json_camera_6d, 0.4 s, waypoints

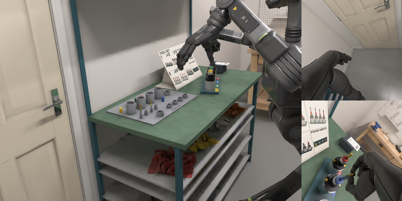R 440 -320 1987, 10 91 41, 36 -42 83, 0, tips 18 34 107, 19 55 108, 7 44 67, -10 41 60, -22 40 54. L 159 -126 964, 5 93 36, 99 -9 10, 96, tips 15 12 123, 21 -106 124, 4 -106 125, -13 -107 122, -28 -104 102. Base. Camera 668, -5 -93 -37
{"right": {"position": [0.440, -0.320, 1.987], "rotation": [-0.926, -0.065, 0.372, 0.363, -0.420, 0.831], "gripper": 0.000, "thumb": [0.018, 0.034, 0.107], "index": [0.019, 0.055, 0.108], "middle": [0.007, 0.044, 0.067], "ring": [-0.010, 0.041, 0.060], "little": [-0.022, 0.040, 0.054]}, "left": {"position": [0.159, -0.126, 0.964], "rotation": [-0.128, -0.356, 0.926, 0.991, -0.093, 0.101], "gripper": 0.096, "thumb": [0.015, 0.012, 0.123], "index": [0.021, -0.106, 0.124], "middle": [0.004, -0.106, 0.125], "ring": [-0.013, -0.107, 0.122], "little": [-0.028, -0.104, 0.102]}, "base": [0.000, 0.000, 0.000]}

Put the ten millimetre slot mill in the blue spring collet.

{"right": {"position": [0.441, -0.303, 1.995], "rotation": [-0.926, -0.066, 0.371, 0.363, -0.420, 0.832], "gripper": 0.000, "thumb": [0.018, 0.036, 0.106], "index": [0.019, 0.052, 0.106], "middle": [0.007, 0.044, 0.067], "ring": [-0.010, 0.041, 0.060], "little": [-0.021, 0.040, 0.054]}, "left": {"position": [0.159, -0.126, 0.964], "rotation": [-0.128, -0.356, 0.926, 0.991, -0.093, 0.101], "gripper": 0.096, "thumb": [0.015, 0.012, 0.123], "index": [0.021, -0.106, 0.124], "middle": [0.004, -0.106, 0.125], "ring": [-0.013, -0.107, 0.122], "little": [-0.028, -0.104, 0.102]}, "base": [0.000, 0.000, 0.000]}
